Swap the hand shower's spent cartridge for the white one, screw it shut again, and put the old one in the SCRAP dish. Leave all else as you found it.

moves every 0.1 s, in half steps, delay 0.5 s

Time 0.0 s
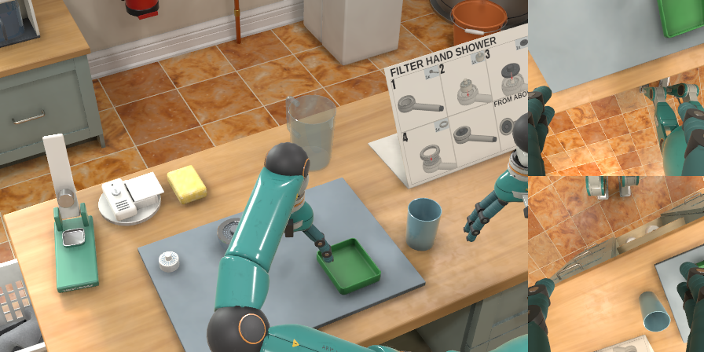C543 R610778511500600500400500494126t500425646i512574647m488574647e684730503 L506780495500600499600500506126t500575645i512426647m488426647e487742426

hold
B504501503
B514502511
B528505521
B541508530
B552510537
B558511542
B558511543
B557511543
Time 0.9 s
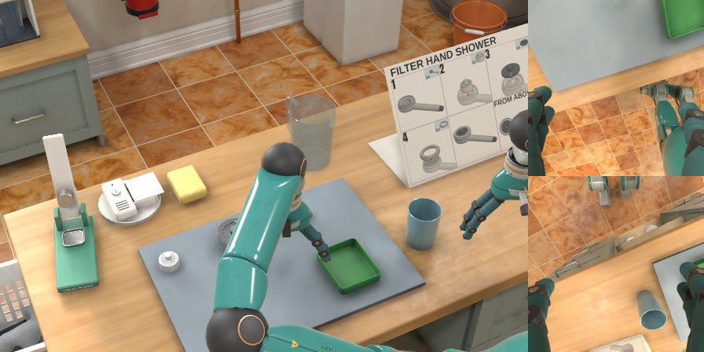C543 R607778514500600501400500491126t500425646i512574647m488574647e682730507 L504779495500600500600500509126t500575645i512426647m488426647e487742427

B552510539
B543508533
B532506524
B519504514
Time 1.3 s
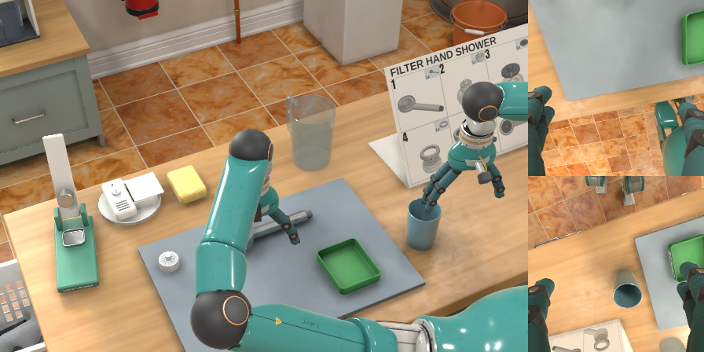C543 R589778536500600500402500480126t500425646i512574647m488574647e666730534 L489780505500600499598500520126t500575645i512426647m488426647e481742433

hold
hold
hold
hold
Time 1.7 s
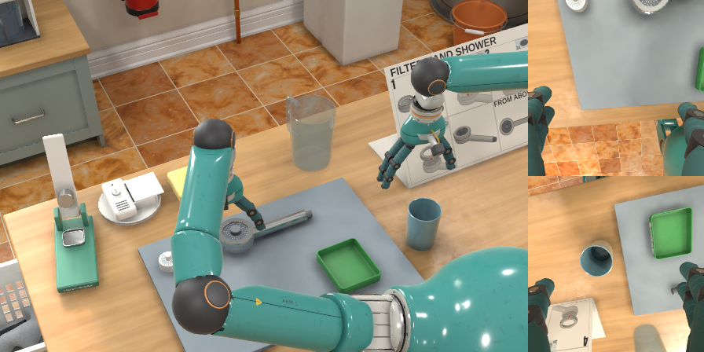C543 R570778554500600500405500469126t500425646i512574647m488574647e646730561 L474780512500600499595500531126t500575645i512426647m488426647e474742439

hold
hold
hold
hold
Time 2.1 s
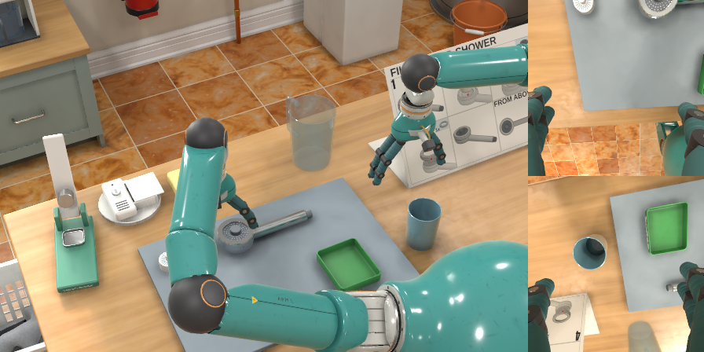C543 R568778554500600500405500468126t500425646i512574647m488574647e641730567 L472780511500600499595500532126t500575645i512426647m488426647e472742441

hold
hold
R500506502e497516510 L500506502
R500522502498500500500e484564536 L500520502498500500500e497518506
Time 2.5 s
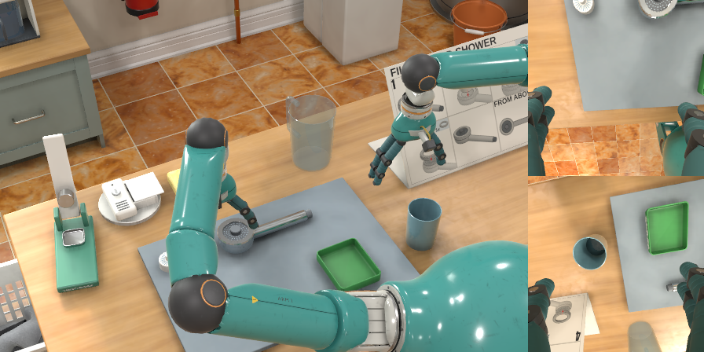C543 R568778555500600500405500468126t500425646i512574647m488574647e641730566 L472780512500600499595500532126t500575645i512426647m488426647e472742441

R500540504e471608555 L500538504e499534508
R499550506498500498500e465622554 L498550504498500500500e505540505
R500550500e463614542 L500548500e510540497
R500542496502500500500e466598530 L500540496e511538495
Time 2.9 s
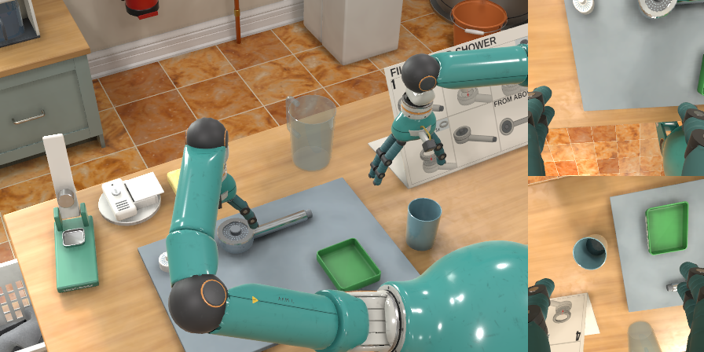C543 R568778555500600500405500468126t500425646i512574647m488574647e641730566 L472780512500600499595500532126t500575645i512426647m488426647e472742441

R500532496e467586522 L502532496502500500500e509540495
R500518496502500500500e472562513 L502518496e504532496
R500504498e483528504 L500504498502500500500e500516496
R500498498
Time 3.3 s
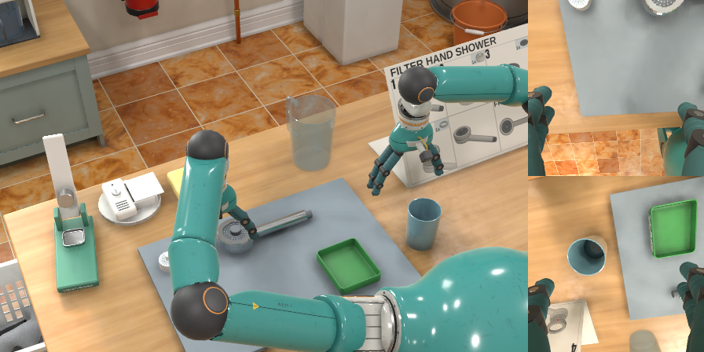C543 R568788556500600499405500468126t500425646i512574647m488574647e636750576 L472789513500600497595500532126t500575645i512426647m488426647e472748442

hold
hold
hold
hold
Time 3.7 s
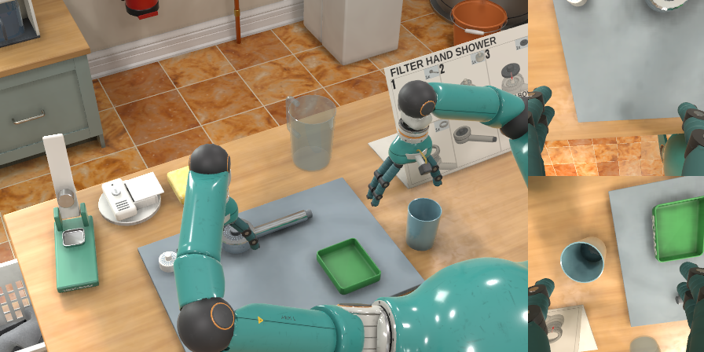C543 R568793555499600500405499468126t500425646i512574647m488574647e630768581 L472795512500600499595500532126t500575645i512426647m488426647e474756441

hold
hold
L500500500
hold
